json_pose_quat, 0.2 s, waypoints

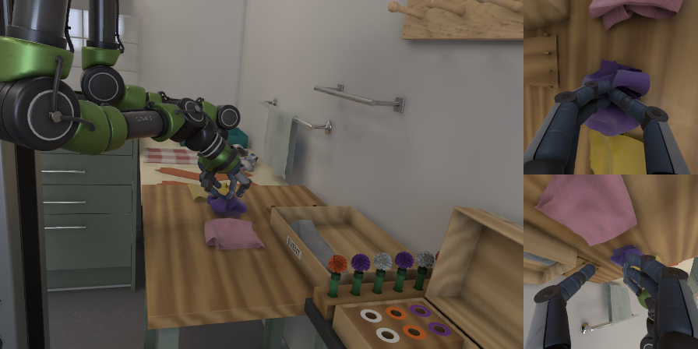R 377 54 120, 28 52 -81, -87 50 2, 44, tips 0 -31 145, 12 30 146, -12 30 146. L 401 216 41, 33 -30 -90, -94 0 -35, 0, tips 0 6 142, 12 -7 145, -12 -6 144. Camera 199 -919 455, 25 93 -28, 97 -23 10
{"right": {"position": [0.377, 0.054, 0.120], "rotation": [0.262, -0.475, 0.824, 0.163], "gripper": 0.044, "thumb": [0.000, -0.031, 0.145], "index": [0.012, 0.030, 0.146], "middle": [-0.012, 0.030, 0.146]}, "left": {"position": [0.401, 0.216, 0.041], "rotation": [0.019, -0.669, 0.707, -0.227], "gripper": 0.000, "thumb": [0.000, 0.006, 0.142], "index": [0.012, -0.007, 0.145], "middle": [-0.012, -0.006, 0.144]}}

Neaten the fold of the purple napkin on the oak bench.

{"left": {"position": [0.402, 0.215, 0.039], "rotation": [0.018, -0.669, 0.708, -0.224], "thumb": [0.000, -0.002, 0.139], "index": [0.012, 0.001, 0.142], "middle": [-0.012, 0.000, 0.142]}}
